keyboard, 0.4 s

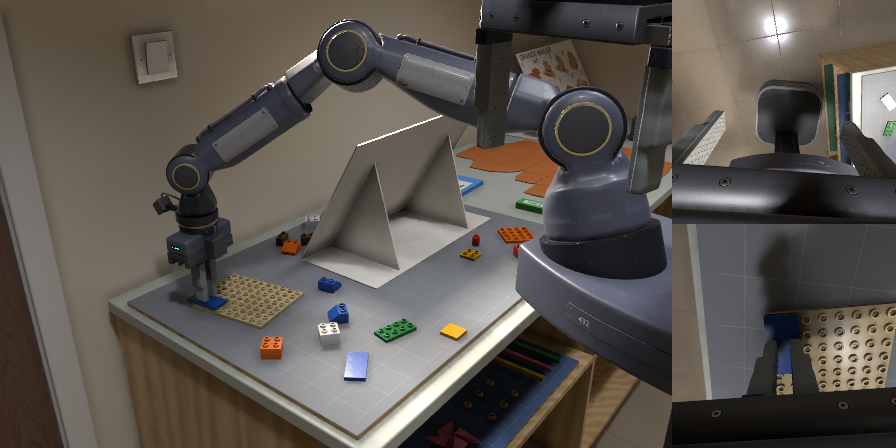R -240 537 970, 0 100 0, 51 0 86, 12. L 144 123 403, 0 100 0, -56 0 83, 110. Base. Camera 577, -1 39 92, 100 3 0

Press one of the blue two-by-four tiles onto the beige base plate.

R> d1 f14 s1 L> d1 s1
